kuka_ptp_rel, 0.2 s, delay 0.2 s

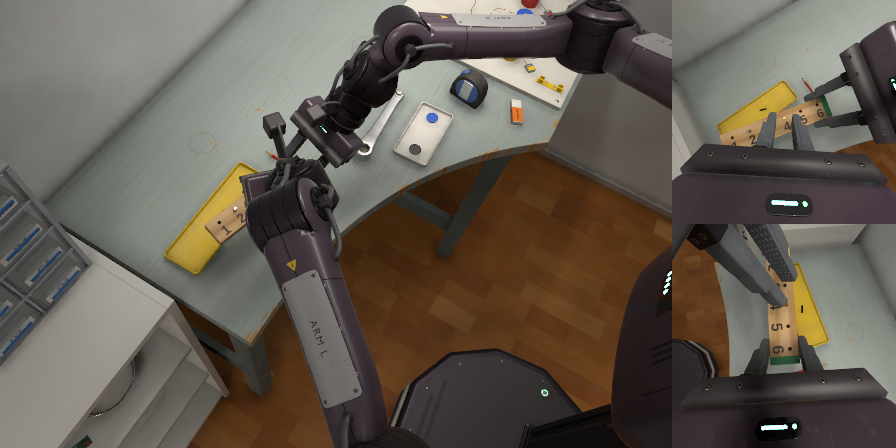R joints 61 42 -64 79 -56 -6 -140, 639 -139 118, 37 47 -80, 91 -35 22, 39. L joints 64 11 -61 70 -56 -35 -110, 655 -76 163, 48 -39 -79, -72 -69 -10, 22. Torso joints 753. Camera 421 311 893, 13 -44 -89, -91 -41 7

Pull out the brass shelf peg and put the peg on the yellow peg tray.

R: PTP_REL {A1 0.00, A2 0.01, A3 0.00, A4 0.06, A5 0.00, A6 -0.04, A7 0.04}
R: GRIP(29.7)
L: PTP_REL {A1 -0.25, A2 -0.50, A3 -0.78, A4 -1.47, A5 1.59, A6 0.62, A7 -1.17}
L: GRIP(18.6)
